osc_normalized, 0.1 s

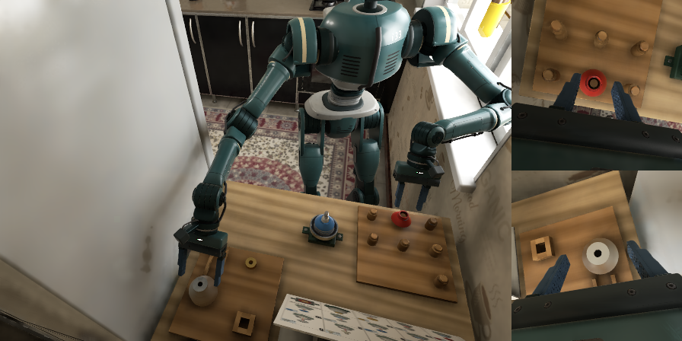R 660 -557 100, 58 -22 -79, -35 -94 0, 88. L 501 44 101, 44 -15 -89, -33 -95 -1, 48. Base. Camera 987 -394 820, -68 0 -73, 6 100 -6

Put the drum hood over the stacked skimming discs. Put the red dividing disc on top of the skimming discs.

[0.016, -0.003, -0.056, 0.000, 0.000, 0.000, -0.60, 0.007, 0.001, -0.034, 0.000, 0.000, 0.000, 0.13, 0.000, 0.000, 0.000]
